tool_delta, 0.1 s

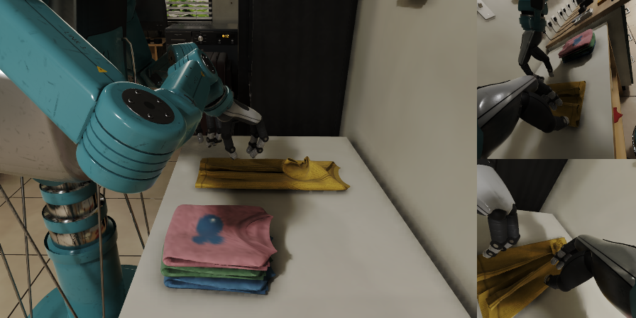R 10 328 704, 1 99 10, 91 -5 42, 25, tips 15 27 124, 21 67 125, 4 67 125. L -80 344 809, 0 99 -14, -67 10 73, 26, tips 15 -26 125, 21 -67 126, 5 -67 125. Base. Camera 1152, 0 44 90, 100 0 0

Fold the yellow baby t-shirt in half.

R510473507500502497500t500500500i500500500m500500500 L499499504499500488499t500500499i500500499m500501500
